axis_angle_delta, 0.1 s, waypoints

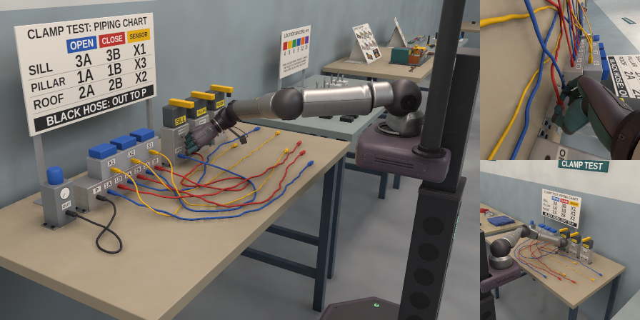R 762 136 32, 69 4 -72, -2 100 4, 3, tips 20 34 107, 19 58 108, 6 45 63, -10 43 56, -22 42 51. Base. Camera -213 1517 671, 45 -82 -37, -87 -49 2

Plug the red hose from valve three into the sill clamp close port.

position: 0.9 -0.3 0.3; rotation: 0.89 -0.44 -0.11 4.4; gripper: 0.0; thumb: 0.1 2.4 -1.6; index: 0.4 -2.2 -1.6; middle: 0.0 0.0 -0.1; ring: 0.0 0.0 0.0; little: 0.1 -0.1 0.1
base: 0.0 0.0 -0.1
